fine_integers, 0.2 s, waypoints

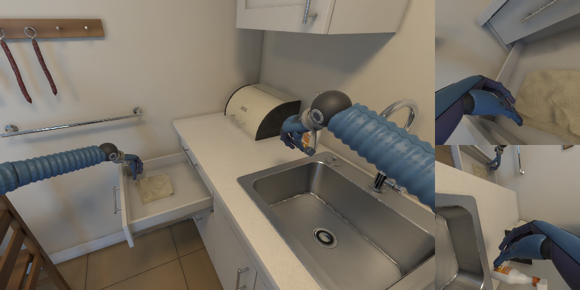R 909 -205 1087, 47 -24 -85, 45 89 0, 18, tips 15 25 144, 23 58 142, 6 58 142, -11 58 138. L 932 569 725, 4 -9 -99, -99 -10 -3, 29, tips 15 -20 145, 23 -64 142, 6 -64 142, -11 -64 137. Camera 241 -167 1457, 80 31 -51, 36 -93 0
90927,-20506,108723,5998,25210,-1769,1812,1506,2512,14444,2295,5849,14212,616,5798,14171,-1077,5850,13778,93162,56858,72458,22895,-20824,1452,2917,1500,-1966,14456,2271,-6378,14250,591,-6389,14183,-1073,-6428,13732

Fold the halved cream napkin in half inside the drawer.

90952,-20458,108723,6001,25206,-1776,1754,1443,2460,14443,2293,5856,14210,617,5792,14174,-1076,5833,13735,91952,54937,72052,24503,-19350,632,3002,1507,-1934,14453,2270,-6386,14247,589,-6398,14179,-1071,-6436,13729
